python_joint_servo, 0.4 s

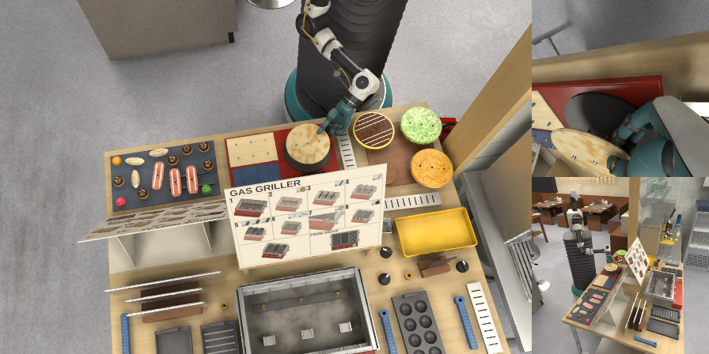R joints -3 17 91 -37 -85 -93, 331 -518 72, 11 -99 0, -3 -1 -100, 0, tips 15 38 124, 23 53 124, 6 53 123, -10 43 56, -22 41 51. Torso joints 413. Base. Camera 804 -1116 1538, -30 22 -93, 64 76 -2
arm.servo_j([-0.049, 0.289, 1.590, -0.644, -1.486, -1.626])
arm.gripper.move(0.000)
arm.move_thumb(0.015, 0.038, 0.124)
arm.move_index(0.023, 0.053, 0.124)
arm.move_middle(0.006, 0.053, 0.123)
arm.move_ring(-0.010, 0.043, 0.056)
arm.move_little(-0.022, 0.041, 0.051)
torso.move(0.413)
base.move(0.000, 0.000, 0.000)

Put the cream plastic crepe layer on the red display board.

arm.servo_j([-0.044, 0.291, 1.576, -0.643, -1.477, -1.622])
arm.move_thumb(0.017, 0.055, 0.117)
arm.move_index(0.021, 0.047, 0.122)
arm.move_middle(0.006, 0.047, 0.121)
arm.move_ring(-0.010, 0.043, 0.055)
arm.move_little(-0.021, 0.041, 0.052)
